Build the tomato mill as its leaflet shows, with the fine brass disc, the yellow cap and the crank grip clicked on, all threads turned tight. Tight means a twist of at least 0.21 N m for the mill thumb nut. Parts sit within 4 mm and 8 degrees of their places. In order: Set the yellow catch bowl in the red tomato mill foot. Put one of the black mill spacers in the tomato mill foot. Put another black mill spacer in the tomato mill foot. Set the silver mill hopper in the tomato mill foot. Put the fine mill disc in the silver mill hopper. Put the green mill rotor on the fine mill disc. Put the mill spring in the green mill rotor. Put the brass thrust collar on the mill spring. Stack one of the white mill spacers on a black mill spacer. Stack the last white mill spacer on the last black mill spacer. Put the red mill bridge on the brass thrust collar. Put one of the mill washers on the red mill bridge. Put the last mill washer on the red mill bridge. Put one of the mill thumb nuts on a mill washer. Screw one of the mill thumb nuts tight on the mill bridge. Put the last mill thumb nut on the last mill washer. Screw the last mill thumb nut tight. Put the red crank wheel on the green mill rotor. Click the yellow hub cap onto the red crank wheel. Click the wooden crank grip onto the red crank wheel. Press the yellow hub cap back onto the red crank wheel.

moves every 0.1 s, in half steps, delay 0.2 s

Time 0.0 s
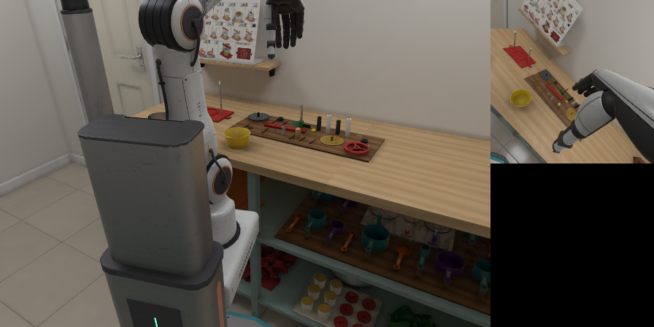C529 R526559547501600500528500596136t521485675i530648677m506649678r482650673l460647646e467523432

hold
B502503500
B506510500
R498500501 B512521500
B518531500
B523539500
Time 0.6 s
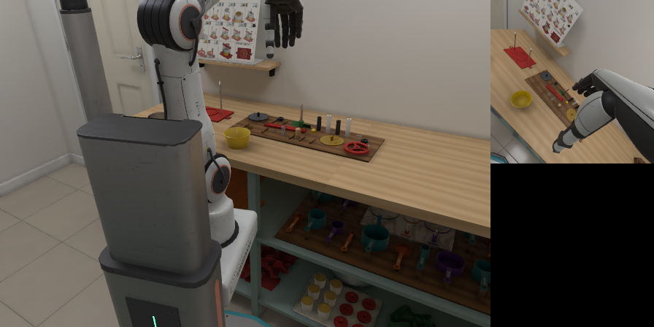C529 R524559549501600500528500596136t521484675i530648677m506649678r482650673l460647646e465523433

B527546499
B530552499
B532555500
B532556500
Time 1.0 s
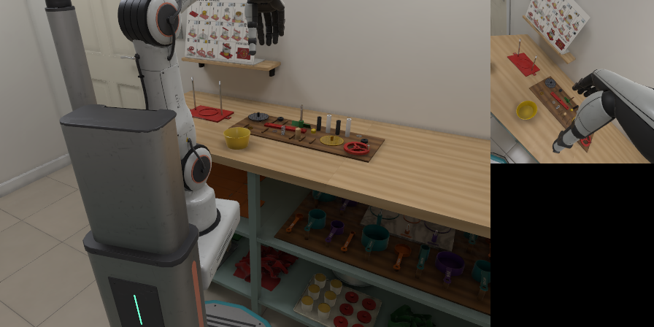C529 R510559564501600500528500596136t521484675i530648677m506649678r482650673l460647646e452523447

B533557499
B532555499
B529549500
B524542500
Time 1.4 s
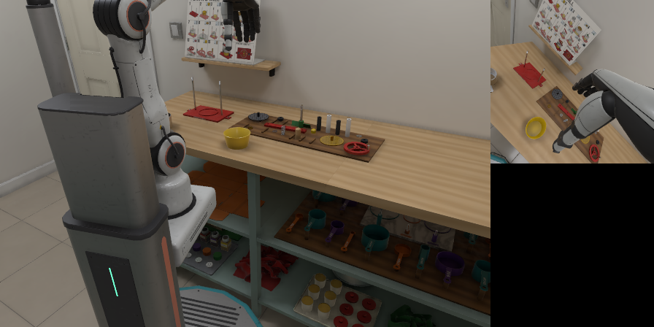C529 R490559584501600500528500596136t521484675i530648677m506649678r482650673l460647646e433523467

B520535500
B516527500
B510518500
hold
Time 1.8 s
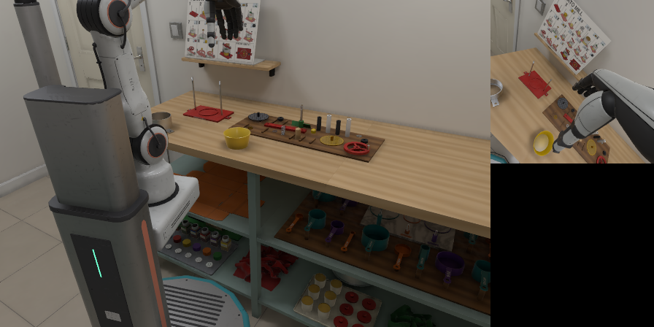C529 R475559599501600499528500596136t521484675i530648677m506649678r482650673l460647646e418523483

hold
hold
hold
hold
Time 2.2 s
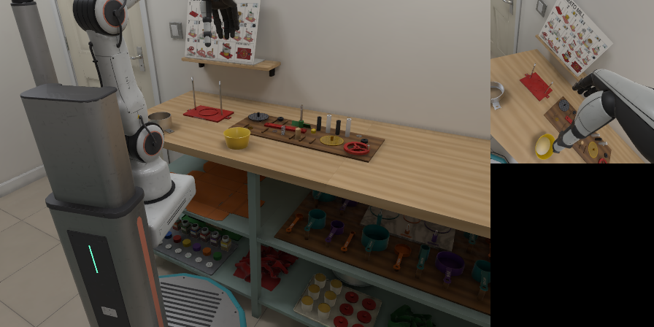C529 R474559601501600500528500596136t521484675i530648677m506649678r482650673l460647646e414523486

hold
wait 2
Rr500498500
Ri502500500m501500500r500472500l501489505
Ri503500500m502500500r501427480l505450508
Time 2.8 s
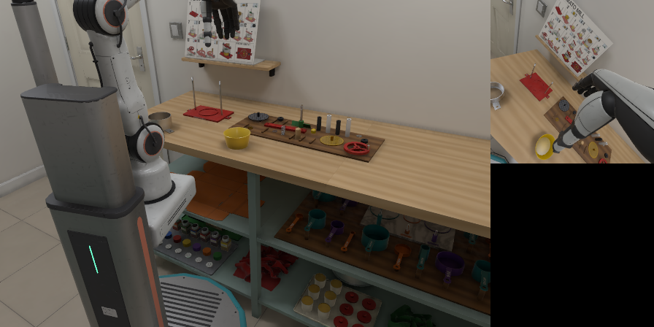C529 R473559601501600500528500596136t521484675i530648677m506649678r482650673l460647646e414523486

Ri503500500m503500500r503413438l510414480
Rr503441426l509423439
Rr502480445l506460437
Rr501499479l501495459
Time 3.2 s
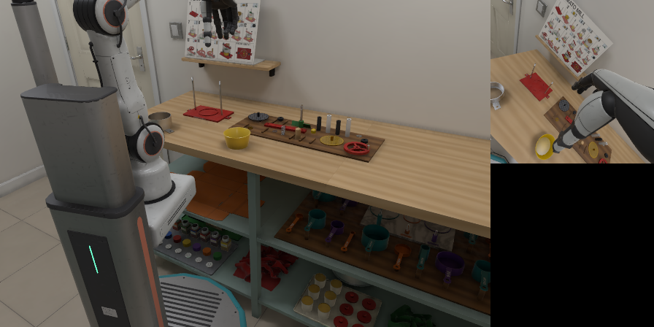C529 R473559601501600500528500596136t521484675i533648677m508649678r484563632l467574643e414523486

Rr501500493l500502491
R501500497t500502501i500494501m500497500l500501494
R506506493t500508501i500492501m500492500l500501497
R512518488t500511502m500489500
